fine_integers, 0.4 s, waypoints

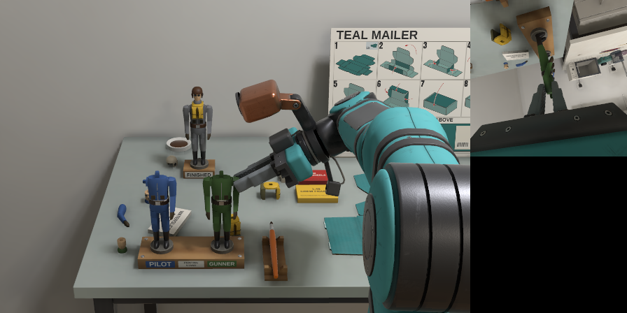R 447 -109 161, 56 66 -50, -76 64 0, 14. Base. Camera -282 534 718, 67 -58 -46, -65 -76 0
44660,-10851,16143,-8983,19397,5255,1405,0,0,0

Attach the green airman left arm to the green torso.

44613,-10903,16146,-8963,19393,5257,2498,-14,-10,-5
